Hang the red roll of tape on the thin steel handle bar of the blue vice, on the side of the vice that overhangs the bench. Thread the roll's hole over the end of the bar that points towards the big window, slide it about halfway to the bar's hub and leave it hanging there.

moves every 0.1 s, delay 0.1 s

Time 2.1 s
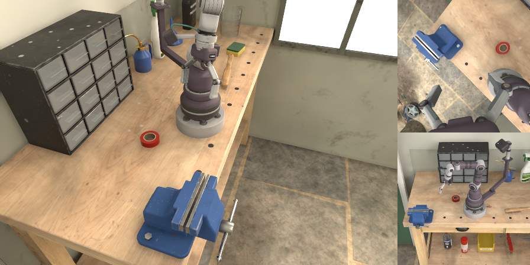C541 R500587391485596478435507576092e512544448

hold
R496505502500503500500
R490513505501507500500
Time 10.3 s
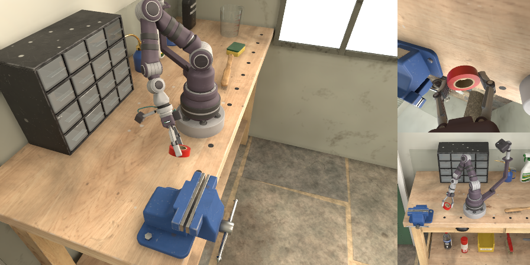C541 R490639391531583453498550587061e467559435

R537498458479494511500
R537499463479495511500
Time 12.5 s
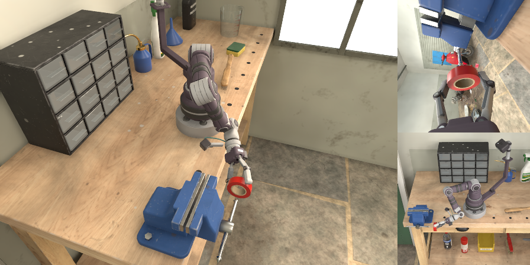C541 R527642365507525403452586518061e503591396

R494499481500499501500
R490499471
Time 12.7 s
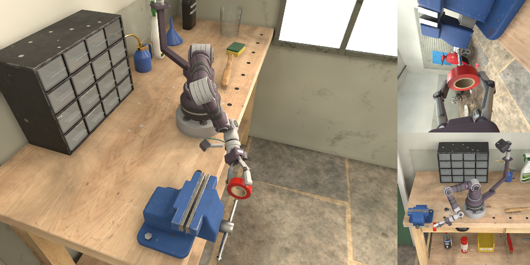C541 R526642362507525403451585518061e502590396

R488500466
R488503468
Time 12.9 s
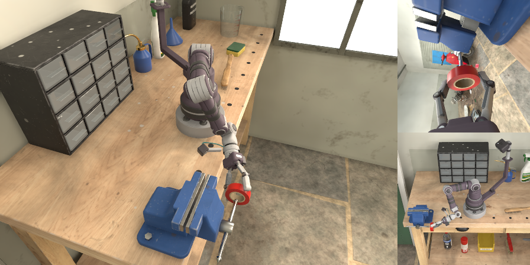C541 R525642357508525403451585518061e500588396

R490504474
R493505481
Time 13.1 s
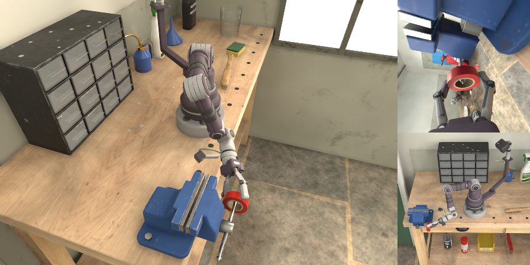C541 R523643352508524403451585518061e499588396

R495506487e500502500
R497505492e501502500
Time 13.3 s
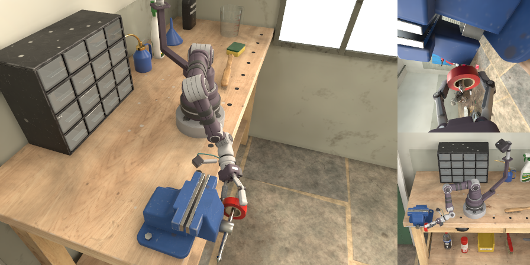C541 R522644349508524403451585518061e499589396

R498504496e502502500
Re500501500
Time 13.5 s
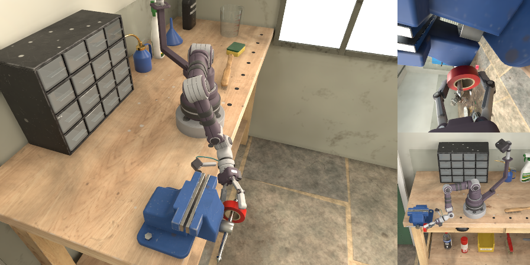C541 R521645348508525403451585518061e499589396

hold
hold
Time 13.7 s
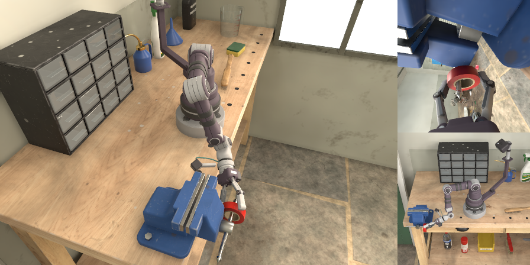C541 R521645348508525403451585518061e499589396

hold
R500500500500500500519
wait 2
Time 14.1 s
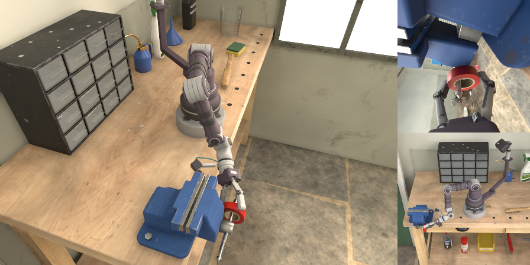C541 R521645348508525403451585518061e499589396

hold
hold
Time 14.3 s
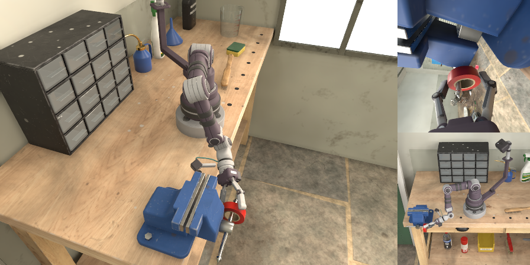C541 R521645348508525403451585518071e499589396

hold
hold
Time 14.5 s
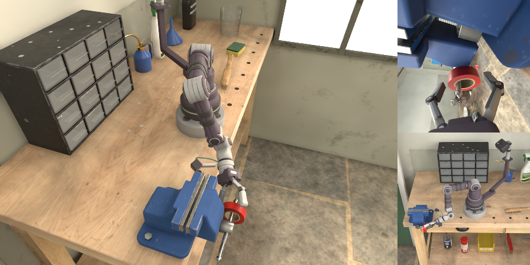C541 R521645348508525403451585518080e499589396

hold
R501500506500500500512
R502498516
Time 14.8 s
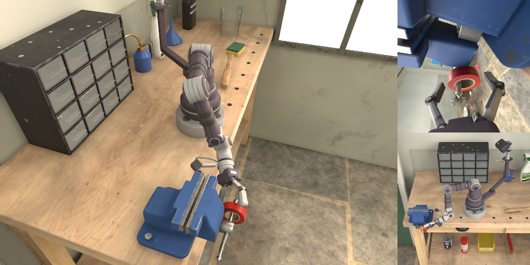C541 R521645348508525403451585518080e499589396

R504495529
R506491542e500497500
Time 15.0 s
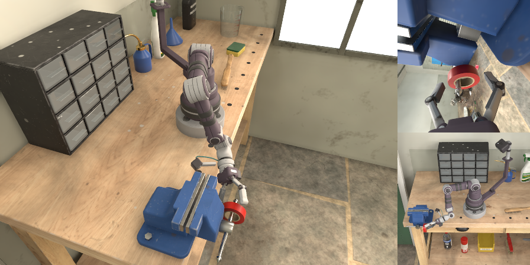C541 R522645351508525403451585518085e500589396

R507486547e497498500
R507481546500500500500e495499500
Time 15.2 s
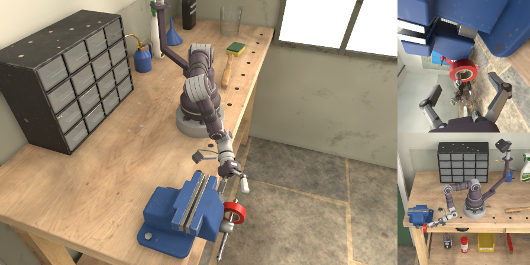C541 R522643358507525403451585519092e500588396

R505482535
R502488520
